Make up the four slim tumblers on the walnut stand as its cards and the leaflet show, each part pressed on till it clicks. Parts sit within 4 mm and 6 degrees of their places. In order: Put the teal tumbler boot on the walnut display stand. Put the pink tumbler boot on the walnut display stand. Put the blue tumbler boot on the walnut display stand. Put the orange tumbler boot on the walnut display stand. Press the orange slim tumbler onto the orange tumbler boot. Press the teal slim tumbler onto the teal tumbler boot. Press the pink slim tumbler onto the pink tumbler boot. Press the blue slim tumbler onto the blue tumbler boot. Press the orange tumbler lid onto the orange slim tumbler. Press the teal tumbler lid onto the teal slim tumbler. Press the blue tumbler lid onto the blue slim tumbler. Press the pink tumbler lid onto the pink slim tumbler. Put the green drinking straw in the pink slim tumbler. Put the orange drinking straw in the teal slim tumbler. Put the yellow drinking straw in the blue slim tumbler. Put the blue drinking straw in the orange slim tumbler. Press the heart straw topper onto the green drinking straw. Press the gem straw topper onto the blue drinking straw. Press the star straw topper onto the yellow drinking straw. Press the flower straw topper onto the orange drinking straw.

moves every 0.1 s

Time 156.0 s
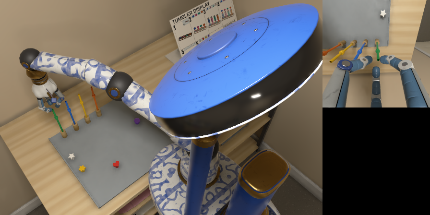C552 R385750448500600500401500487020t500482646i515509647m484509647e462694423

hold
hold
hold
R498509500
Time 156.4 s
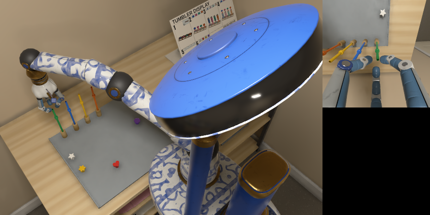C552 R385750448500600500401500487020t500482646i515509647m484509647e463693423

R496519499
R497526499
R499527500
R500525501
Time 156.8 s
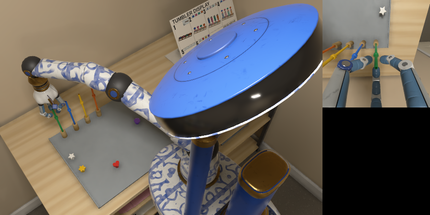C552 R384760448500600500401500487020t500482646i515509647m484509647e462695424

R500520501
R500511500
R500503500
hold
